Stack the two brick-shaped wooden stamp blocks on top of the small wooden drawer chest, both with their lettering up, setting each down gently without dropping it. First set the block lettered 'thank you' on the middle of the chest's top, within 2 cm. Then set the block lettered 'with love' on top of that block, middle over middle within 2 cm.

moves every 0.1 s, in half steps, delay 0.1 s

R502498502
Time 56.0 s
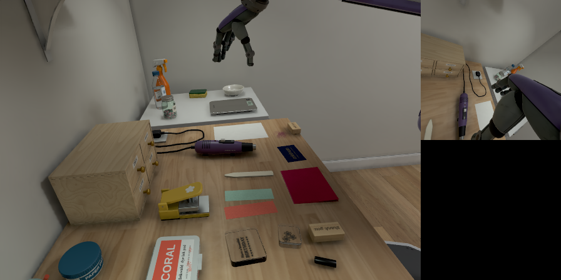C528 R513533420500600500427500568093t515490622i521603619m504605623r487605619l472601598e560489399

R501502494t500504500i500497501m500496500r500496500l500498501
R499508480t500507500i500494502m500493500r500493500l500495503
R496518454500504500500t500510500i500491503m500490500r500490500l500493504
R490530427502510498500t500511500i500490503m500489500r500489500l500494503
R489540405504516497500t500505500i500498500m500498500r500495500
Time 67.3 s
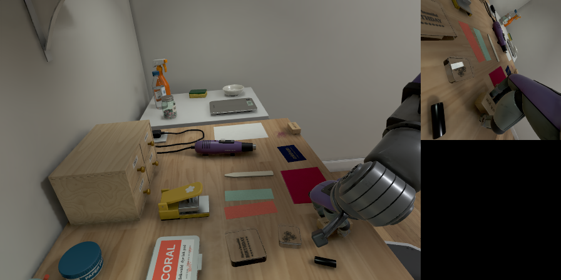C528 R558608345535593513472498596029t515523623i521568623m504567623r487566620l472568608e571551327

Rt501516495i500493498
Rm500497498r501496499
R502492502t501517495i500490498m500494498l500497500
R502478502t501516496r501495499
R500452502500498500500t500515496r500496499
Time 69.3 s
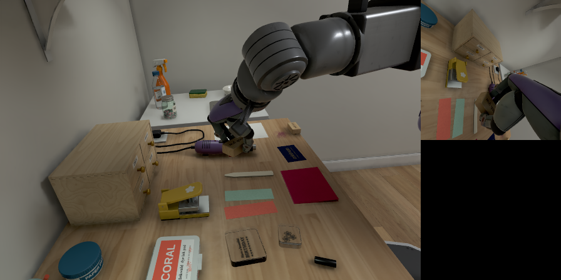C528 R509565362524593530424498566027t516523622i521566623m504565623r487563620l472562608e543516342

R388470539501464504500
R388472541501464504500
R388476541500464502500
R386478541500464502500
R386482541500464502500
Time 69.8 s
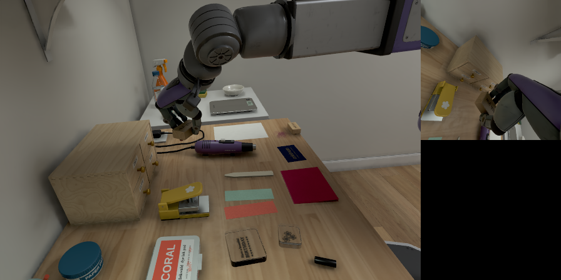C528 R483559372514593535409498541027t516523622i521566623m504565623r487563620l472562608e525511353

R386486541500464502500
R386494541500464502500
R386500541500464502500
R386506541500466502500
R388512541498472502500
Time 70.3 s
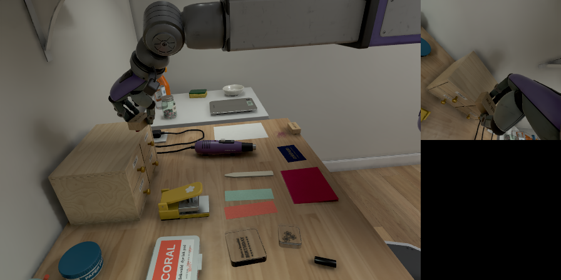C528 R455555381503592538401498513027t516524622i521566623m504565623r487563620l472562608e505509367

R400522537498480502500
R418532535
R443534524
R464526517t499516495r501496499
R481516509
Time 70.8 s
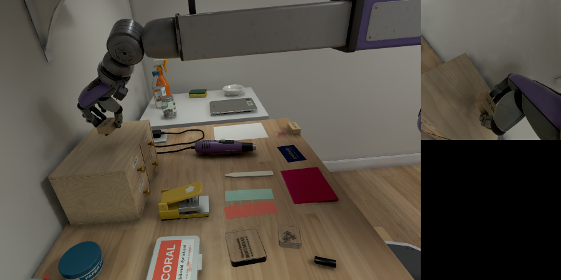C528 R430561390497593537400498496027t516524622i521566623m504565623r487563620l472562608e485513377

hold
R500500502500498502500
hold
hold
hold
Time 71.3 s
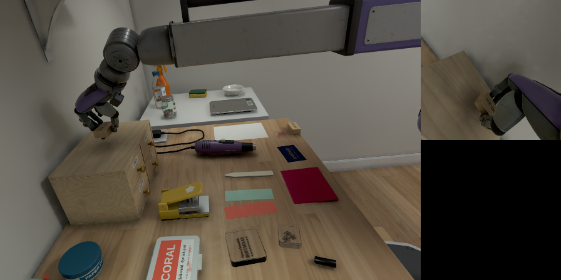C528 R428564392496593537400497496027t515523622i521566623m504565623r488563620l472562608e483516378

hold
R504496499
R504494499
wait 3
R500510502500502500500
R499520504
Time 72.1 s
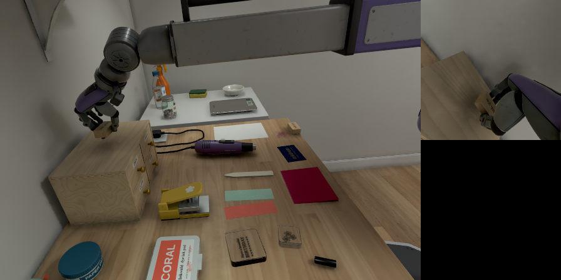C528 R428563391495593537400497496027t515523622i521566623m504565623r488563620l472562608e483516378

R497528504
R499526504
R501520504
R502512502
hold
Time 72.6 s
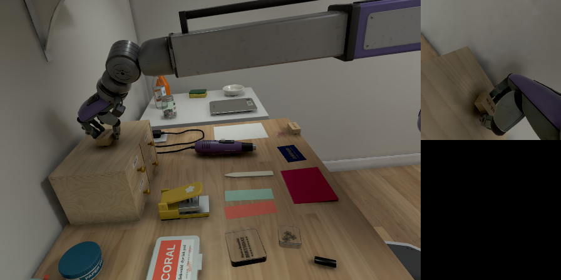C528 R427570392496593537400497496027t515523622i521566623m504565623r488563620l472562608e482521379

hold
R502498502
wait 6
Rt500508498i500496499m500498499r500498499
Rt500499500i500499500m500499500r500499500
Ri500501500m500501500r500501500l500501500
Ri500501500
Rt500500499i500501500m500502500r500502500l500502500
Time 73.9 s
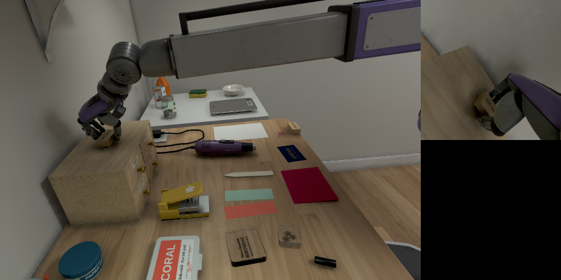C528 R427570392496593537400497496030t516521622i521567623m504566623r488564620l472562608e482522379

Rt500499500i500502500m500502500r500502500l500502500
Rt500495500i500505500m500505500r500505500l500506500
Rt500493500i500509500m500511500r500509499l500512500
Rt500493500i500511500m500512500r500513499l499515499
Rt500497500l500513499
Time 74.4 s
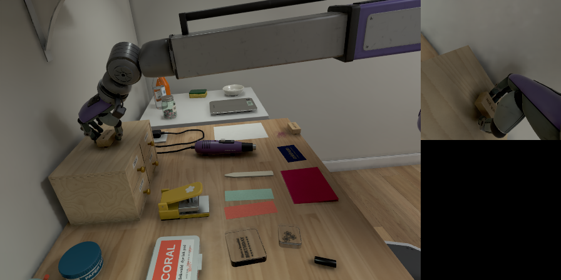C528 R427570392496593537400497496043t516516622i521574623m504574623r488571620l472571608e482522379

Rr500507500
Rl501504499
hold
hold
R502484502t500496500i500504500m500504500r500504500l500504499
R502468502t500493500i500507500m500507500r500508500l500507498
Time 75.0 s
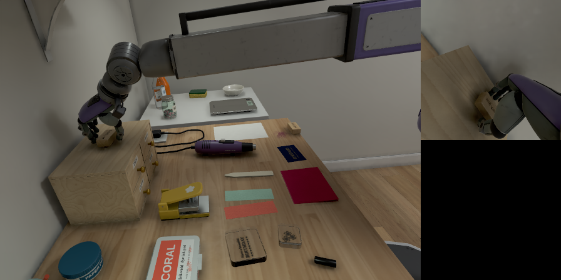C528 R427570392496593537400497496050t515515622i521580623m504580623r487580619l473582606e482522379

R504450501t500491500i500509500m500509500r500510500l499508497
R510442503
R535438518
R563440534498500500500
R591456548494500501500
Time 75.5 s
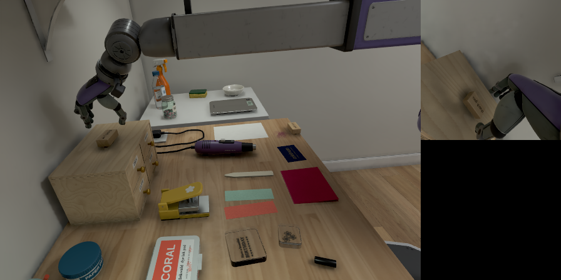C528 R430559394496593537400497496069t515505622i521590623m504590623r487591619l472591604e484512380

R604474555490500501500
R608492556488500500500
R607498559484498498500
R607502560482498498500
R605504561482498500500
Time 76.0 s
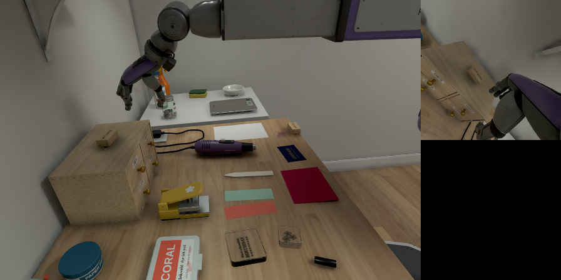C528 R455555407495596528400496496069t515505622i521590623m504590623r487591619l472591604e508507394

R605508561482498500500
R605512563482498498500
R605514563482500498500
R603516563482500498500
R603518561482498498500
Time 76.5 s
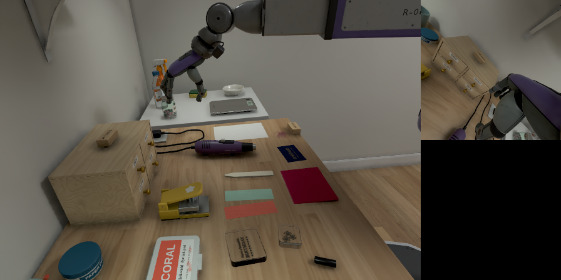C528 R480558421494599513400495495069t515505622i521590623m504590623r487591619l472591604e532509412

R603520563482498498500
R603522563482498498500
R605522565480500499500
R603522565480498499500
R601524563482498498500
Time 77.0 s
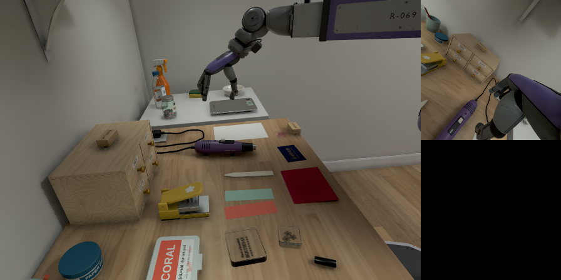C528 R504563435494600497400494495069t515505622i521590623m504590623r487591619l472591604e555514429

R601524563482498498500
R603524563482500498500
R603526563482500498500
R603528565482498498500
R601528563482498498500
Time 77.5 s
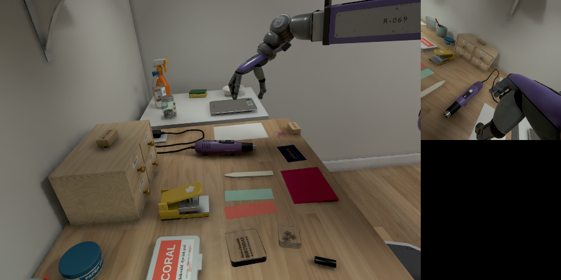C528 R528569450494598481400493495069t515505622i521590623m504590623r487591619l472591604e576520446

R601530563481498496500
R601532561481498496500
R601536561481498496500
R598538558483498496500
R598544554483498496500
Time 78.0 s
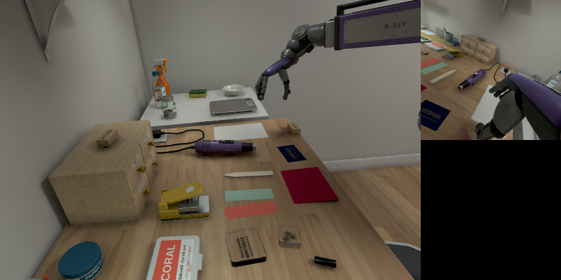C528 R552577463495594466400493494069t515505622i521590623m504590623r487591619l472591604e594528463

R593558544486498498500
R581570530490500497500
R551574507
R525570489497498496500
R506554483500498498500
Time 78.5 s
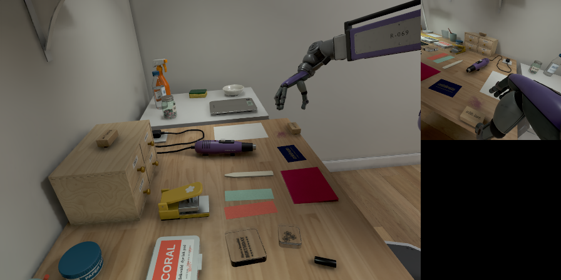C528 R570591470496590458400493495069t515505622i521590623m504590623r487591619l472591604e610541474

R500534488
R499514492
hold
hold
hold
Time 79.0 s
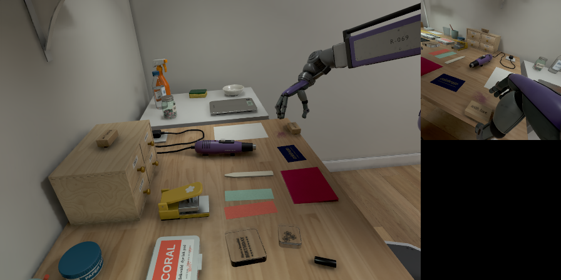C528 R570598468497590458400493494069t515505622i521590623m504590623r487591619l472591604e610548473

hold
hold
hold
R500500500
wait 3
R499514492t500503500i500497500m500497500r500497500l500497501
R496528484t500506500i500493500m500493500r500493500l501494502
R495538478t500510500i500490500m500490500r500490500l501491503
R497538478500498500500t500510500i500489500m500489500r500489500l501491502
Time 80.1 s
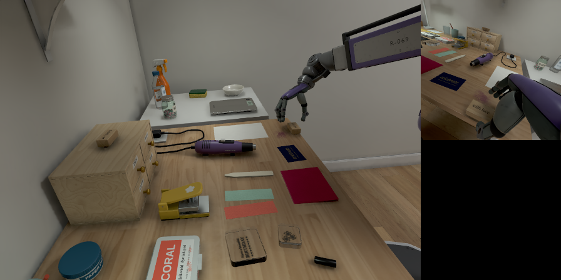C528 R570600466497590458400493494064t515507622i521587623m504587623r487588619l472588605e609550472

R500530484t500508500i500489500m500489500r500489500l500490502
R503520490t500505500i500489500m500488500r500489500l500490502
Rt499505500i500489500m500488500r500488500l500492501
Rt499505500i500496500m500494500r500495500l500492500
Rt500507500i500496500m500496500r500495500l500495500
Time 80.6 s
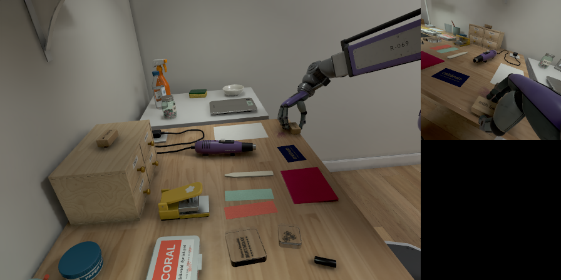C528 R569607463497590457400493493033t515520622i521568623m504568623r487569620l473572608e609555469

Rt500508500i500497500l500496500
Rt500500499i500499500r500497500
Rt500505498i500497499m500497498r500495500l500495500
Rt501511497i499494499m501495498
Rt501516496i499492498
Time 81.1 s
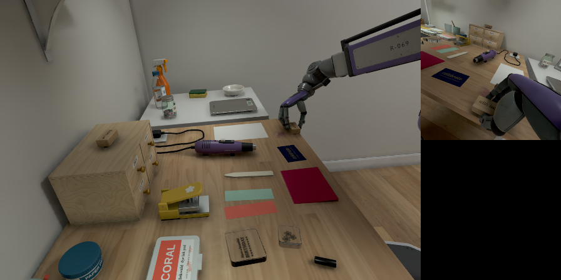C528 R569607463497590458400494493029t515522622i521567623m504566623r487565620l473566608e609555469

Rt501515496r500497499
R500492500t500516496i500491498m500494499r500496499l500498500
R500478500
R500450498t500515496
R497418496
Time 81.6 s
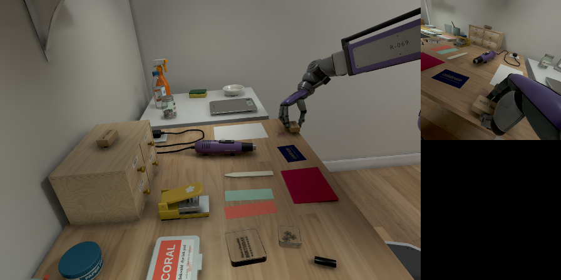C528 R569604463497591458400494493027t516523622i521566623m504565623r487563620l473562608e609554469

R483398490
R461392481
R436402470
R416416461
R403432454498502500500
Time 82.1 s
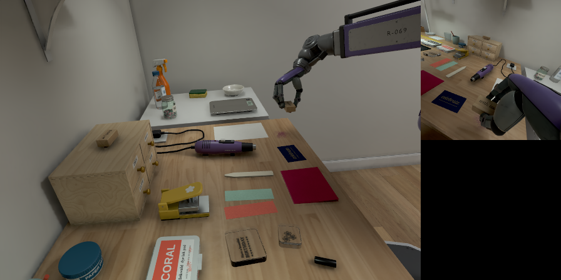C528 R561581459498591458400494493027t516523622i521566623m504565623r487563620l473562608e604536465

R399442451
R394448449
R392452448498502502500
R390456448
R390458448498504502500t499516496
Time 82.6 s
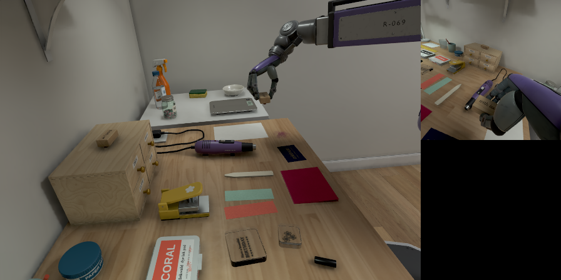C528 R538569449498591458400495494027t516523622i521566623m504565623r487563620l473562608e584524457

R390460448
R390462448500504502500
R390464448
R388464448
R388466448498502502500
